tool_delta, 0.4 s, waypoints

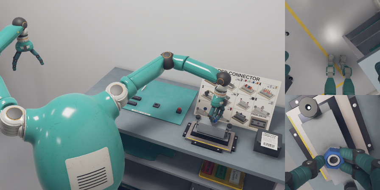R 406 898 1174, -1 100 0, 72 0 70, 20, tips 0 -19 145, 12 18 147, -12 17 146. L -613 758 1429, 0 100 0, 89 0 46, 126, tips 0 75 145, 12 -74 147, -12 -74 147. Base. Camera 1031, 2 55 84, 100 -4 0

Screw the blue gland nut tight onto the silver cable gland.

R500500499500500501514t500492500i500509500m500508500 L500500500500500500500 B499500500
